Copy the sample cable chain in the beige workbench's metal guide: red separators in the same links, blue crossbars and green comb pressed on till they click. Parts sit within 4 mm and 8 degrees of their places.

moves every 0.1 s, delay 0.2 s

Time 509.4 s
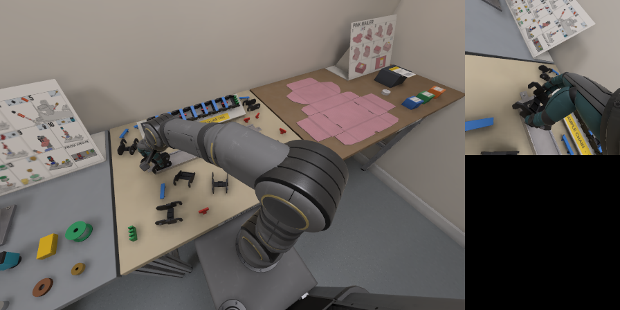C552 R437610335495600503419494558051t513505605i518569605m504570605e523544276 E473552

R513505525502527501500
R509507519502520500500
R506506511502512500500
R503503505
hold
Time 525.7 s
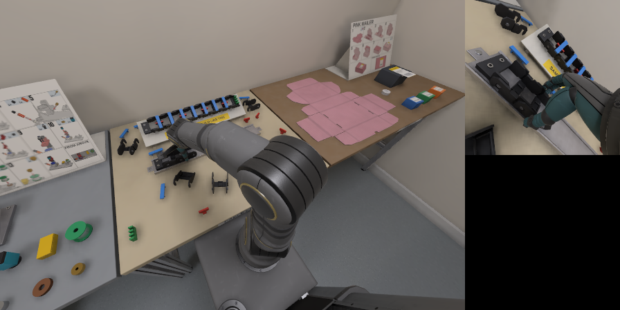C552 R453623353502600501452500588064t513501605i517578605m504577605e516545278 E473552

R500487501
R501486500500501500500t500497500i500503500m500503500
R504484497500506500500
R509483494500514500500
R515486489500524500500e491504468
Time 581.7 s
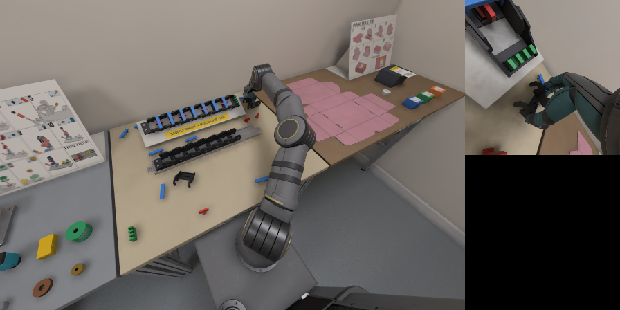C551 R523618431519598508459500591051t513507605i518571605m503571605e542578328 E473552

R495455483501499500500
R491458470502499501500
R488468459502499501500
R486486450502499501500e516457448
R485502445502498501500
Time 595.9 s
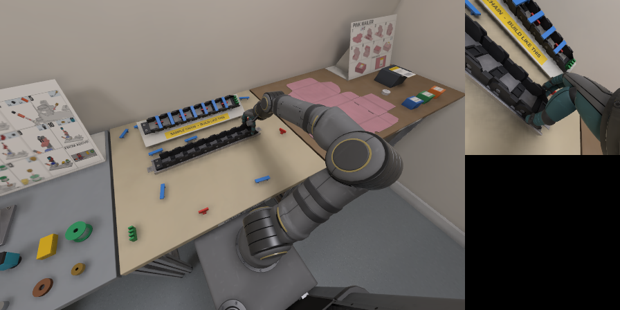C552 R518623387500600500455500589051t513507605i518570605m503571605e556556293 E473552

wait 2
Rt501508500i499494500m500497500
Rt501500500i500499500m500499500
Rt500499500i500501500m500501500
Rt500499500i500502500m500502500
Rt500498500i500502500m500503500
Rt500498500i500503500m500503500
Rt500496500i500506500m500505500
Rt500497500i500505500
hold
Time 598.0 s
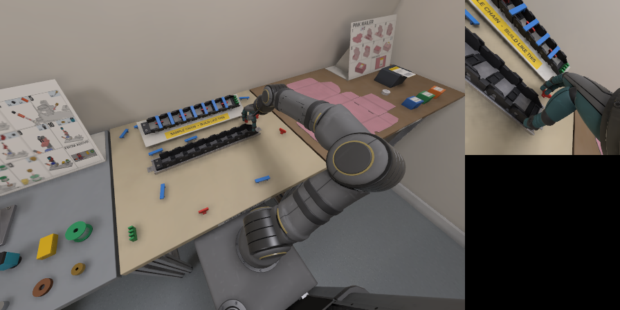C552 R518616387500600500455500589064t513501605i518578605m503577605e556556292 E473552

hold
Rm500499500
Rt500498500i499504500m500490499
Rt500494500i497508500m501473486
Rt500491499i495510499m502462467
Rt500491498i496507498m502472463
Rt500494499m501486475
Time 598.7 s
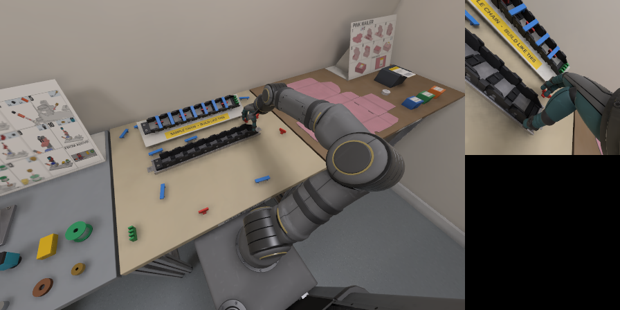C552 R518616387500600499455501589063t513498605i517582605m503566602e556556292 E473552

hold
Rm500498494
Rm500500495
R497498495500503500500t500505501i500494500
R493495485500508500500t500511501i500489500e489490482
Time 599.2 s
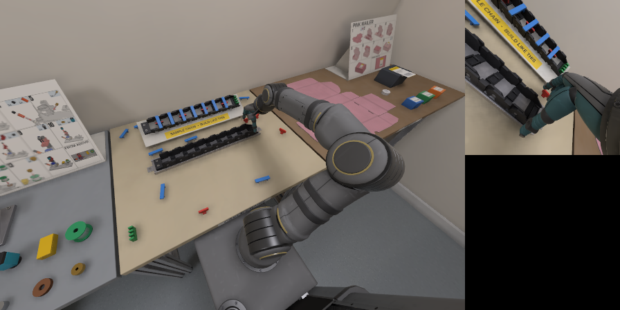C552 R518616387500600499455501589059t513489603i513586605m505536566e556556292 E473552

R486493471501515500500t500516501i500488500e478483466
R480494457500522500500t500513501i500489500e471481453
R475497446499527500500t500512500i500495500e471485447
R473500439498530500500t500505500i500495500e479493447
R471500436499533500500t500504500e488500451
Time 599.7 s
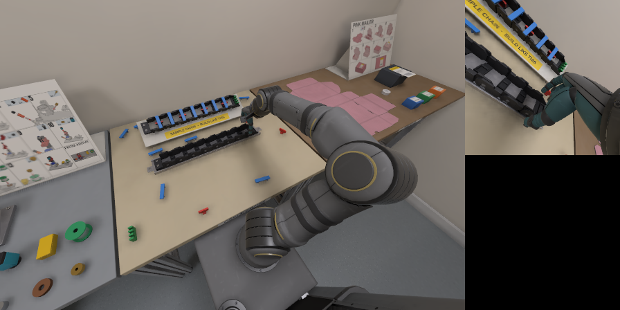C552 R514613378500600500469500595039t513504605i513573605m505537562e549551282 E473552

R471499434500535500500t500499500
R470498432500536499500t500505500i500494500m500500499
R470498431500537499500t500502500i500499500m500500501
R470499430500537499500t500504500i500495500m501500500
R469500430500537500500t500499500i500502500m500500501
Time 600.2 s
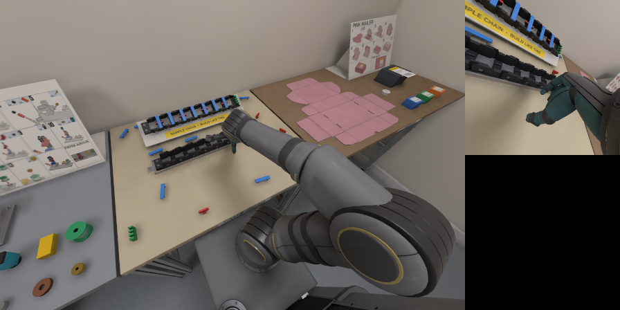C552 R502613351499600500517500599030t513510605i513567605m505537562e544550262 E473552

R469501429499536500500t500499500
R468502429499536500500
R470502431498535500500
R472503437498532500500
R476502446498528500500
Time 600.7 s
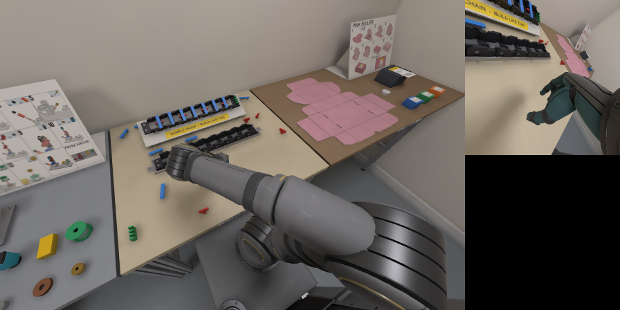C552 R488614320500600501566499575028t513511605i513567605m505537563e539549259 E473552

R481501458498522500500
R487500470498515500500
R493500484499508500500
hold
hold
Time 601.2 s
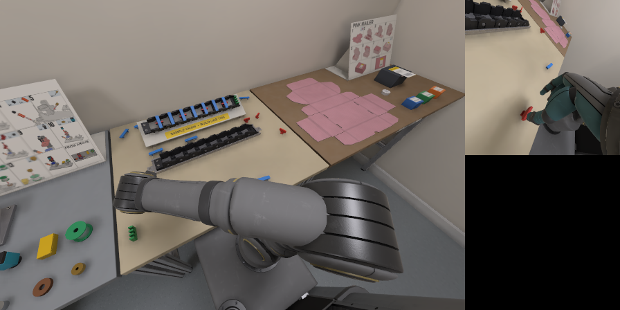C552 R479615298500600501590499544028t513511605i513567605m505537563e529546265 E473552

R500499500
hold
R500503501
R500511501499501501500
R500518501
R500521501
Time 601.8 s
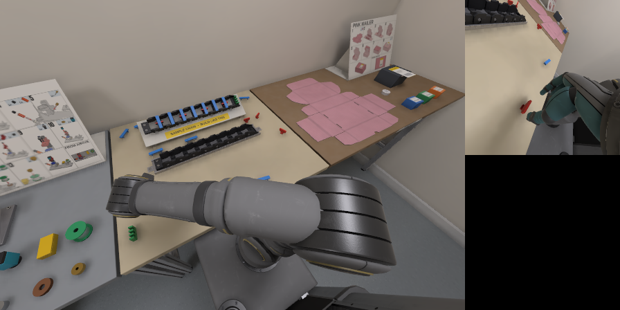C552 R478615296500600500591499542028t513511605i513567605m505537563e528546265 E473552

R500519501t500505500i500496500
R500515501i500495500
R500510501t500505500
Rt500505500i500495500
Rt500505500i500495500
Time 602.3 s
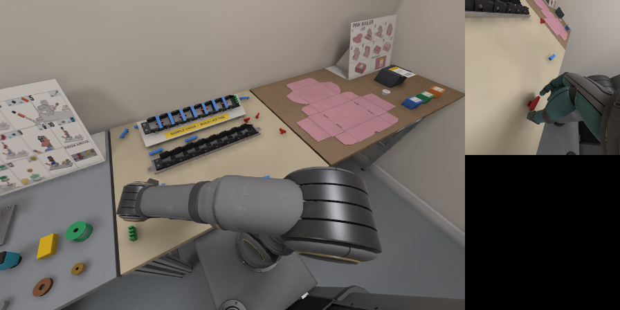C552 R478623296500600500591500541024t513514605i513565605m505537563e526545268 E473552

Rt500505500i500495500
R500500501t500502500i499500500
Rt500504499i500496499m500500499
Rt500509498i501491498m500500497
Rt501512497i502487497
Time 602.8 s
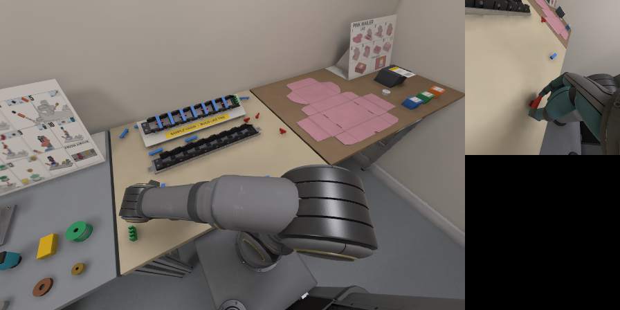C552 R478624296500600500591500541018t513518605i513561606m505537563e525545268 E473552

Rm500500497
Rt501512497i501487497m500500497
R501498501
R501493501m500500497
R500489501
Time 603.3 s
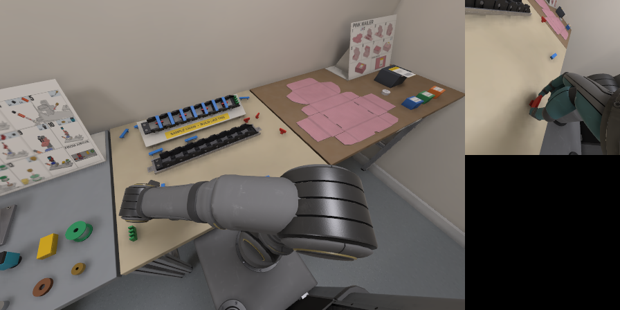C552 R478625296500600500591500541016t513520604i513559605m505537559e525545268 E473552

R500487501
R498487504m500500498
R494484511
R486483521
R479484533500499500500m500501498
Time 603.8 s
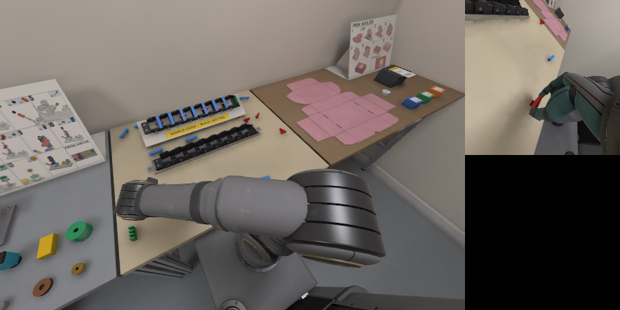C552 R478620297500600500591501541016t513520604i513559605m505537556e527545267 E473552

R472487543
R467489550500498500500
R464491554
R463492556
R463494556501499500500
